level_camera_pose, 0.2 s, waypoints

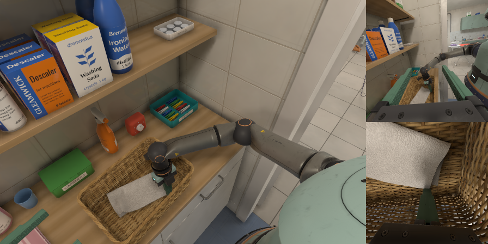R -57 821 400, 11 99 -12, 77 -1 64, 0. L -218 411 129, 54 7 84, 84 4 -55, 80. Camera 1725, 0 73 68, 100 1 0
R486705350511599488577499564000 L446603282554507584584504445080

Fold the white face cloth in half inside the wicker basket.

R486706352510599489577499564000
